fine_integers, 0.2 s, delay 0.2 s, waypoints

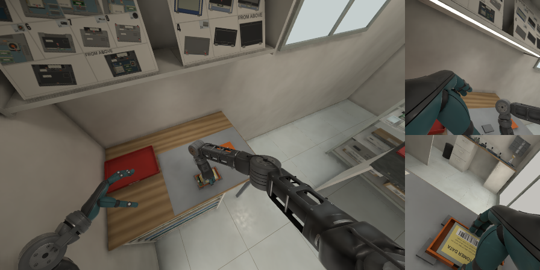R 479 -191 21, -1 -6 -100, -100 0 1, 64, tips 16 6 125, 24 85 125, 6 85 125, -10 43 56. L 458 136 340, 0 -84 -54, -99 8 -13, 96, tips 15 12 123, 21 -106 124, 4 -106 125, -13 -107 122. Base. Camera 227 -31 833, 55 -25 -80, -42 -91 0
47949,-19055,2109,21916,-21873,536,6369,1634,609,12480,2388,8486,12544,647,8471,12504,-996,4285,5564,45791,13551,33969,15160,-17533,9592,9600,1504,1197,12309,2112,-10564,12424,396,-10617,12530,-1256,-10691,12154,0,0,0

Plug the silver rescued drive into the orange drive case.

47953,-17671,2003,21912,-21871,539,4931,1817,4490,11768,2240,6494,12326,624,6497,12088,-993,4247,5597,45782,13574,33974,15160,-17535,9590,9600,1502,1195,12310,2112,-10562,12425,396,-10616,12531,-1257,-10692,12153,-34,0,0
